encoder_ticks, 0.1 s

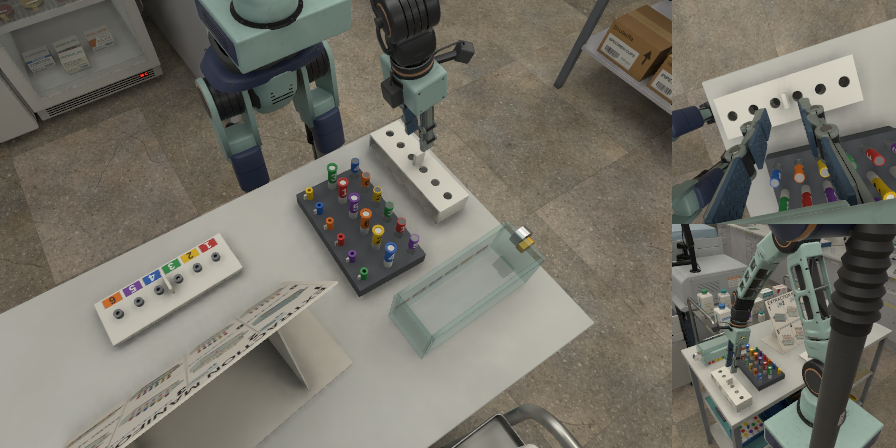R joints 1 21 5 122 21 37 -100, 432 91 148, 1 25 -97, 100 -5 0, 36. Torso joints 440. Base. Camera 839 -354 792, -43 28 -86, 54 84 0
2063,2288,2105,3435,2283,2474,908,36,440,0,0,2048

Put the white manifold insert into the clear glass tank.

2063,2309,2120,3433,2288,2459,885,36,440,0,0,2048
